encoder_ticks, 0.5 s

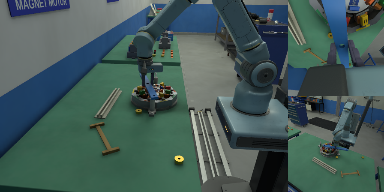R joints -8 29 -7 108 -7 49 58, 538 19 134, 0 1 -100, -96 -28 -1, 28. Torso joints 543. Base. Camera 450 920 498, 9 -90 -43, -99 -10 1
1961,2381,1964,3282,1969,2609,2706,28,543,0,0,2048

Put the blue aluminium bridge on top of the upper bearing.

2054,2369,1908,3320,2011,2592,2711,1,543,0,0,2048
